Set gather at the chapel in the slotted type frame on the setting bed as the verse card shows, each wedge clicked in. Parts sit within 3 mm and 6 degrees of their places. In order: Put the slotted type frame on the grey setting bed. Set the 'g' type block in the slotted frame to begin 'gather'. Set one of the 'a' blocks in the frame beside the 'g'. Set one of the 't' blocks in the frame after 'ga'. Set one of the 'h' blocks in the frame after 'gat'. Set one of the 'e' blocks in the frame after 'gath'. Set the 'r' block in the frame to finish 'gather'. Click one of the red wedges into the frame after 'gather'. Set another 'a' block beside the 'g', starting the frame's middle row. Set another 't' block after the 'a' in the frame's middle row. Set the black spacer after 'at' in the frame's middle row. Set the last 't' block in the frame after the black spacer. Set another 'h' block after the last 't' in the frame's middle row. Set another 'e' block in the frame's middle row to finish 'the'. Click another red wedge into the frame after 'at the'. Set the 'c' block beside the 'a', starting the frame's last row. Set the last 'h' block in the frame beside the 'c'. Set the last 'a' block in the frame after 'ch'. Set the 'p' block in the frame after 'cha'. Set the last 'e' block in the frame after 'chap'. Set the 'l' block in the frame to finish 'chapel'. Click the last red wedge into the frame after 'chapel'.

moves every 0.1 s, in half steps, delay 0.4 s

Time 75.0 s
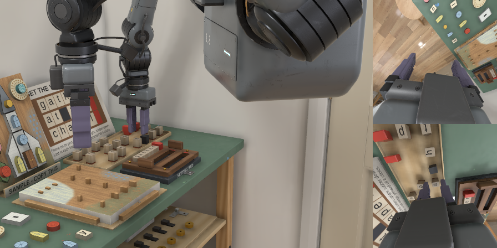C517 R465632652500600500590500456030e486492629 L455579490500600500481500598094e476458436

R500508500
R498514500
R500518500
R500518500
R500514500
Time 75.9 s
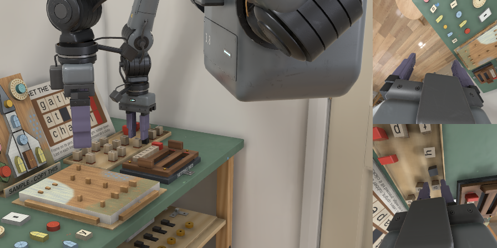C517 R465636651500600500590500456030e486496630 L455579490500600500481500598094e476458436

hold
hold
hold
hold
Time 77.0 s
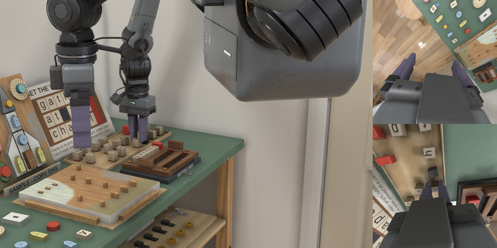C517 R465638652500600500590500457019e486497630 L455579490500600500481500598094e476458436

R505450487
R509464473500502498500
R518482450
R522494427500502500500
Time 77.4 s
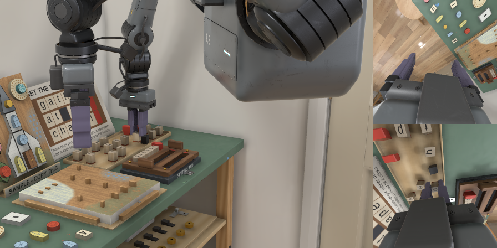C517 R465631652500600500590500457019e486492628 L455579490500600500481500598094e476458436

R528500412
R529502406498502500500
R531502404498502500500
R529500404500502500500
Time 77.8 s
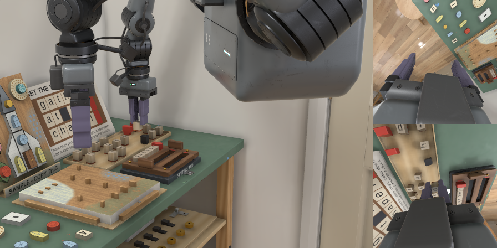C517 R467623645500600500590500456019e485482624 L455579490500600500481500598094e476458436

R528498410500502500500
R525502421
R519512441
R512520464498502498500
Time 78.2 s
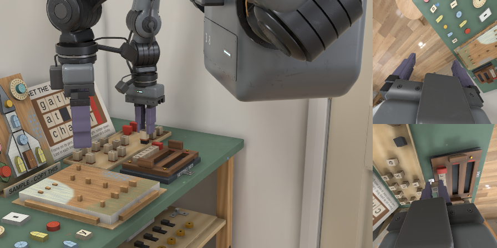C517 R473623625500600500589500455019e486479623 L455579490500600500481500598094e476458436

R506526483
R500526496500500500500
R500520500
R500510502
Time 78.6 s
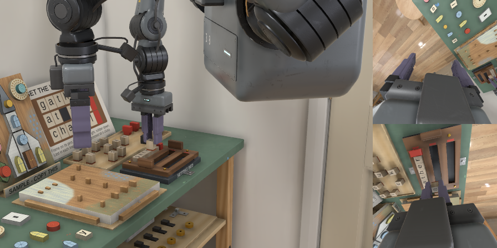C517 R478624607500600500589500454019e486481624 L455579490500600500481500598094e476458436

hold
hold
hold
hold
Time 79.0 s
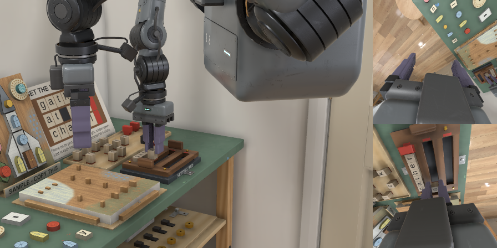C517 R479629605501600499588499453019e486487627 L455579490500600500481500598094e476458436

hold
R500502498
R500506496
R500508496502500502500
R498508496
R498510496500500500500
R498510496
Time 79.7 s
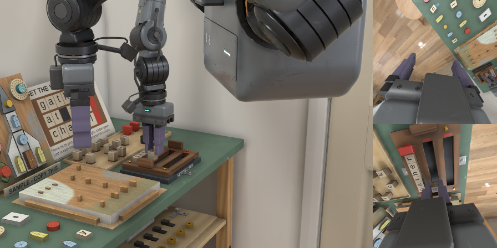C517 R479630605500600499588499453019e486487627 L455579490500600500481500598094e476458436

R498510496
R498510496
R500510498
R500508498
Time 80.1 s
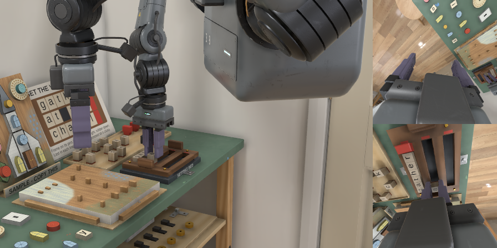C517 R479632604500600500588500453019e486490628 L455579490500600500481500598094e476458436

R500506498
hold
R500502500500500500511
hold
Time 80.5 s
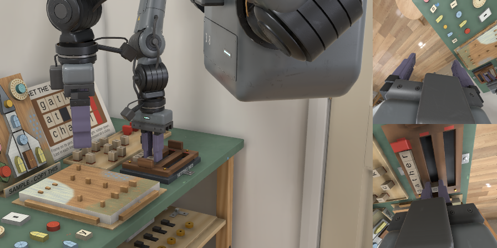C517 R478634604500600500588500453019e486493629 L455579490500600500481500598094e476458436

hold
hold
hold
hold
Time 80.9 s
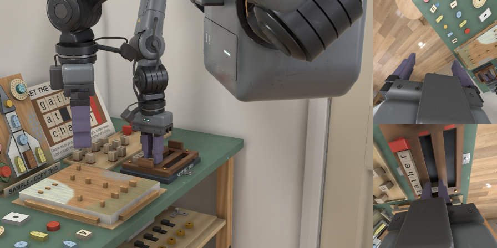C517 R478635603500600500588500453019e486494630 L455579490500600500481500598094e476458436

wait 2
R500486500
R500472502500502500500
R498466516500510500500
R498468534500520500500
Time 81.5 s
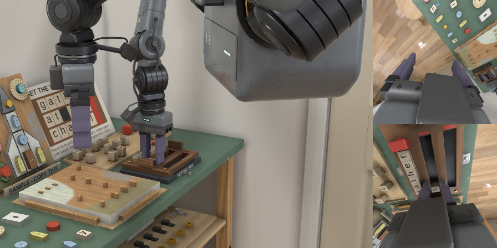C517 R478635603500600500588500453030e486494630 L455579490500600500481500598094e476458436

R500480566500540500500
R499494597500558500500
R497500615500568500500
R496500623500574500500
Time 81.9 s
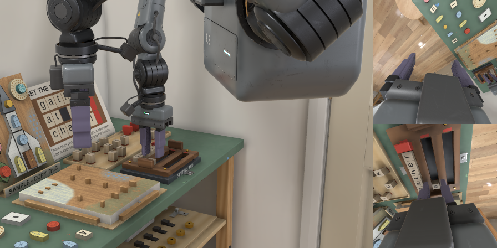C517 R478630605500600500587500450030e486488627 L455579490500600500481500598094e476458436

R497500625500576500500
R497500627500576500500
R497500627502576500500
R497500625502576500500
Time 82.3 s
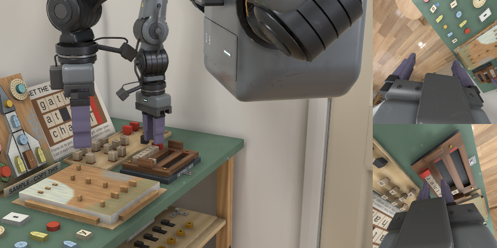C517 R478628624500600500560500420030e488483626 L455579490500600500481500598094e476458436

R498500617500572500500
R498500605500564500500
R499508575502546500500
R499516546502528500500
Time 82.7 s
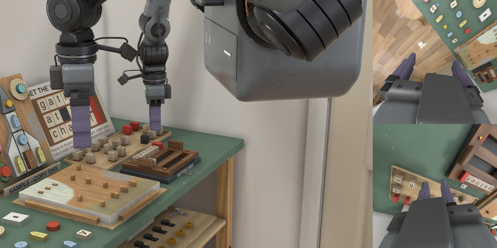C517 R477628653500600500505500400030e493487629 L455579490500600500481500598094e476458436

R498520520502512502500
R499520506
R500514500502500500500
R500508500
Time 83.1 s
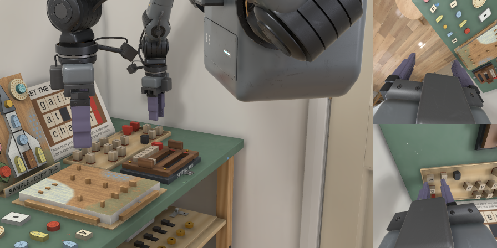C517 R477628675500600499459499409030e495496633 L455579490500600500481500598094e476458436

hold
hold
hold
R500506500500498500500
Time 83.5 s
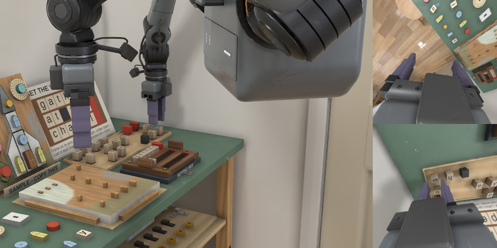C517 R477632678500600500454500411030e496501634 L455579490500600500481500598094e476458436

R498514500
R498518498498498500500
R500518500
R500514502
R500510500
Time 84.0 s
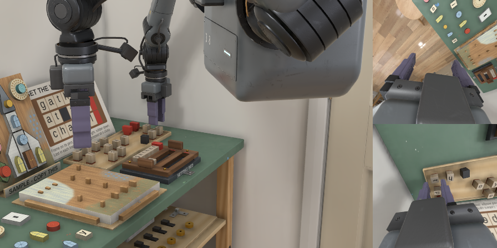C517 R477633678500600500454500411030e496501634 L455579490500600500481500598094e476458436

hold
hold
R500500500502500500470
hold
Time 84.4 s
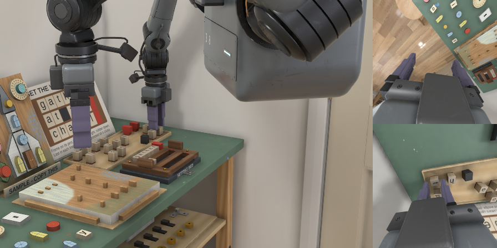C517 R477637678500600499455499411030e495505635 L455579490500600500481500598094e476458436

hold
hold
hold
hold
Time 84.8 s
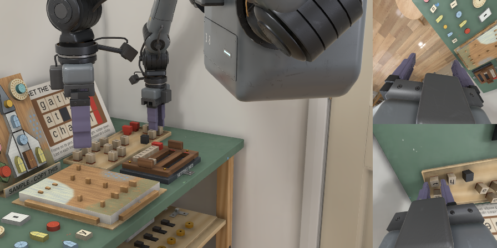C517 R476637678500600500455500411030e495505635 L455579490500600500481500598094e476458436

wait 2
R500486500
R500470500
R500454502
R500444498
